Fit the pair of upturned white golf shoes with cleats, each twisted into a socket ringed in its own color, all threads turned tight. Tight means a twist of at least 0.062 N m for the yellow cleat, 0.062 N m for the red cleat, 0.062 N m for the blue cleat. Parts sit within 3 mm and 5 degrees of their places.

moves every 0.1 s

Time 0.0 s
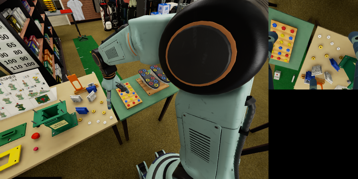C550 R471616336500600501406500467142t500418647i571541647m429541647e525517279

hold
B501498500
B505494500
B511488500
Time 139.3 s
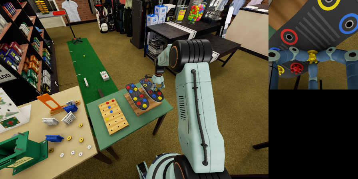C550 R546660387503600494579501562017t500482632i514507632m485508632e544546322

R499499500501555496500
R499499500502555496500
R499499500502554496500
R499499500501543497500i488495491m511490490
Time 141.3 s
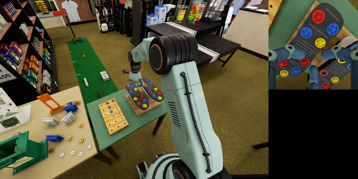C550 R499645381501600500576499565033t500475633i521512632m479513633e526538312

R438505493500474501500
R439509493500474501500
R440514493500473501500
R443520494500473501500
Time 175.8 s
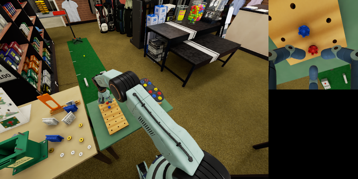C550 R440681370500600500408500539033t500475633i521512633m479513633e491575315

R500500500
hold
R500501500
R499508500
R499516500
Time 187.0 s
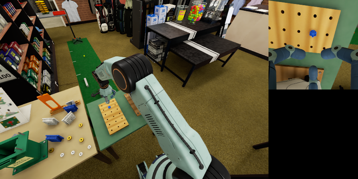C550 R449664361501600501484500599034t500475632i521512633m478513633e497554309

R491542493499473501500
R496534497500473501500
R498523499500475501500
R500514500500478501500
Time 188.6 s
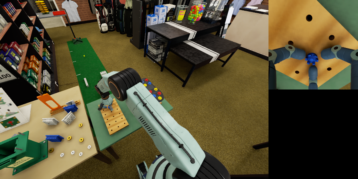C550 R446689359500600500437500578033t500475632i521512632m478512632e491570313

hold
Rt500505500i496498500m504498500
hold
Ri496498500m504498500
Rt500503500i496498500m504498500
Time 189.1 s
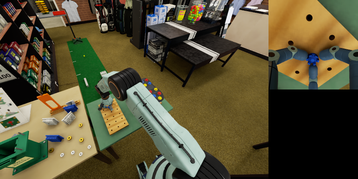C550 R446689359500600500437500578025t500480632i518510632m482510632e491570313

Rt500500501i496498500m504498500
Rt500498500
Rm499500500
Rt500503498i497498498m503498498
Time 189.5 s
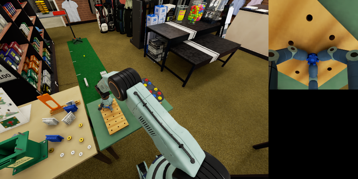C550 R446689359500600500437500578022t500479632i515509632m484509632e491570313

Rt500507497i493496495m507496495
Rt500509496i490494493m511494493
R500498500m510495494
R500495500
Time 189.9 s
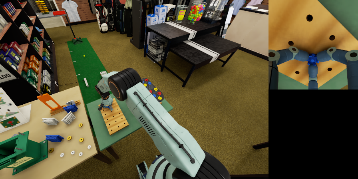C550 R446689359500600500437500578018t500482632i514508631m485508631e491570313

R500488500500498500500
R500479500500494500500
R502469502500491500500
R506460504500491500500
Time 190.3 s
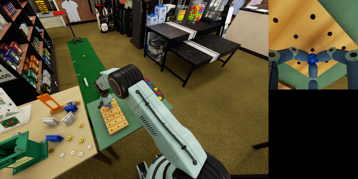C550 R446680360500600500431500573018t500482632i514508631m485508631e493564311

R513456509500491500500
R520456514500491500500
R527462519500491500500
R534468524499491500500
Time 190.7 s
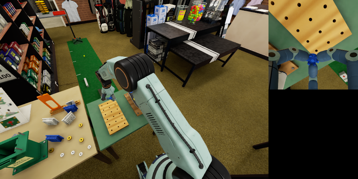C550 R455662365500600501422499563018t500482632i514508631m485508631e501552310

R539476527499491500500
R541482529500491500500
R542487530500491500500
R543490530500492500500
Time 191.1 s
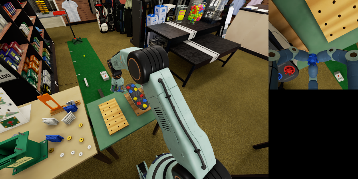C550 R472653378499600500414500551018t500482632i514508631m485508631e511548313

R544493531500492499500
R544496531500491499500
R544498531500491500500i491495494
R544499531501491500500
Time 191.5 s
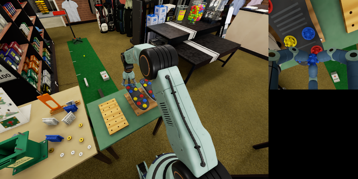C550 R492651391500600499408500540018t500482632i514508631m485508631e521550319

R544501530501491500500
R543502530500491500500
R540503527500491500500
R532504522501491499500
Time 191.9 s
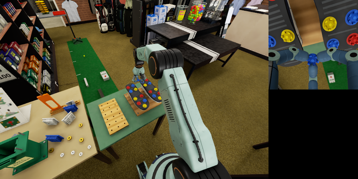C550 R510652404499600499404500526018t500482632i514508631m485508631e529557326

R522504516501491499500
R515504510500491500500
R508502506500493500500
R503501502
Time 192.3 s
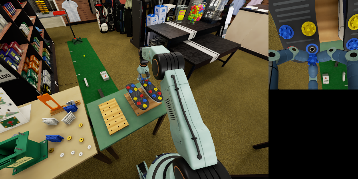C550 R518653409500600500401500514018t500482632i514508631m485508631e533561329

hold
hold
R500508499t500508495i489495493m512495493
R500515498i489494493m513495492
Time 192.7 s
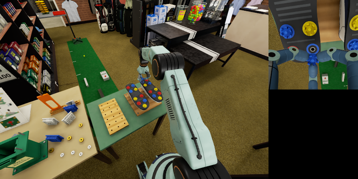C550 R518653409500600500401500513018t500482632i514508631m485508631e532562330

R500516499
R500512500
R500510500
R500508500501501500500
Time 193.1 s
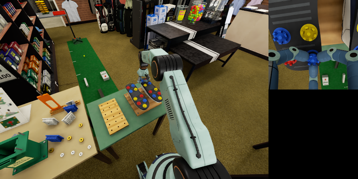C550 R518660409500600500401500514018t500482631i514509631m485509631e532564331

R500504500500508500500
R499500499500516500500
R499497500500526498500
R499493500499536496500
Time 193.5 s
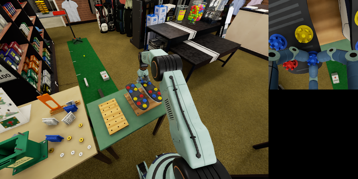C550 R518661409501600500407501536018t500482631i514508631m485509632e532565331

R498493500500546495500
R498494500502552495500
R498494500503554496500
R498495500503555498500
